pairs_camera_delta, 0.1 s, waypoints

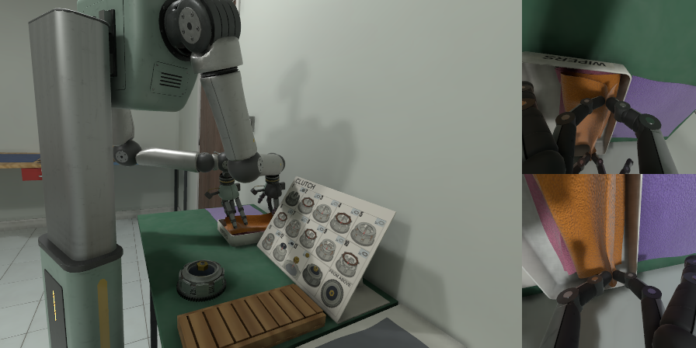R 54 168 1169, 4 93 37, -39 -33 86, 0, tips 0 -5 142, 23 102 129, 0 12 146, -23 102 129. L -131 169 1093, 1 93 38, -53 -32 79, 0, tips 0 4 142, 23 -102 129, 0 -13 146, -23 -102 130. Base. Camera 458, 7 -98 -19

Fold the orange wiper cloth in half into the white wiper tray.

R: position x=-3 y=+8 z=+2 grip=+1 thumb thumb_x=+0 thumb_y=+2 thumb_z=-1 index index_x=+0 index_y=+1 index_z=+0 middle middle_x=+0 middle_y=-6 middle_z=-2 ring ring_x=+0 ring_y=-1 ring_z=+0 | L: position x=+0 y=+6 z=+1 thumb thumb_x=+0 thumb_y=-2 thumb_z=-1 index index_x=+0 index_y=+0 index_z=+1 middle middle_x=+0 middle_y=+6 middle_z=-2 ring ring_x=+0 ring_y=-1 ring_z=-1 | base forward=-1 left=+0 turn_left=+0.0
